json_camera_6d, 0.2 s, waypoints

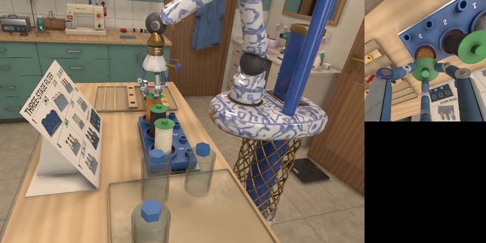R -111 -115 963, -9 87 49, -67 31 -67, 43, tips 0 -30 146, 25 15 146, -25 14 146. Base. Camera 552, 9 -87 -49
{"arm": {"position": [-0.111, -0.115, 0.963], "rotation": [0.735, 0.388, -0.556, -0.672, 0.310, -0.672], "gripper": 0.043, "thumb": [0.000, -0.030, 0.146], "index": [0.025, 0.015, 0.146], "middle": [-0.025, 0.014, 0.146]}, "base": [0.000, 0.000, 0.000]}

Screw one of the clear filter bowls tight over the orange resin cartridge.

{"arm": {"position": [-0.111, -0.115, 0.963], "rotation": [0.735, 0.388, -0.556, -0.672, 0.310, -0.672], "gripper": 0.049, "thumb": [0.000, -0.032, 0.146], "index": [0.028, 0.017, 0.147], "middle": [-0.028, 0.016, 0.147]}, "base": [0.000, 0.000, 0.000]}
